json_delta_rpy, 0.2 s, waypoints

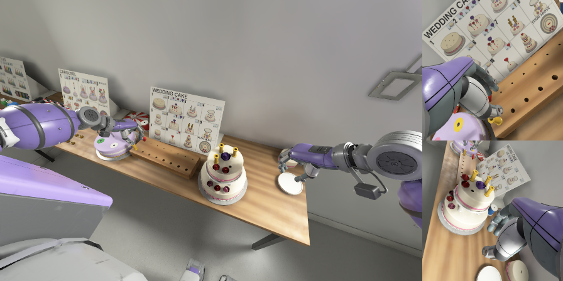R 386 -130 245, 0 1 -100, 51 86 1, 30, tips 15 24 125, 23 69 125, 6 70 125, -10 40 66. L 402 520 136, 0 -1 -100, -98 21 0, 28, tips 15 -25 125, 24 -68 126, 6 -68 126, -10 -40 66. Base. Head 20 48. Camera 99 27 635, 63 23 -74, 34 -94 0

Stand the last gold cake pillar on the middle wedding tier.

{"right": {"position": {"x": 0.0, "y": 0.0, "z": -0.1}, "grip": 0.31, "thumb": {"thumb_x": -0.2, "thumb_y": -0.1, "thumb_z": 0.0}, "index": {"index_x": 0.0, "index_y": -0.8, "index_z": 0.0}, "middle": {"middle_x": 0.0, "middle_y": 0.2, "middle_z": 0.1}, "ring": {"ring_x": 0.0, "ring_y": -0.4, "ring_z": -0.1}}, "left": {"position": {"x": -2.5, "y": 32.5, "z": -15.2}, "rotation": {"roll": 0.6, "pitch": -0.2, "yaw": -1.1}, "thumb": {"thumb_x": 0.2, "thumb_y": 0.5, "thumb_z": 0.0}, "index": {"index_x": 0.0, "index_y": -0.1, "index_z": 0.0}, "middle": {"middle_x": 0.0, "middle_y": -0.5, "middle_z": 0.0}, "ring": {"ring_x": 0.0, "ring_y": 0.0, "ring_z": 0.1}}, "base": {"forward": -0.1, "left": 0.1, "turn_left": 0.0}}
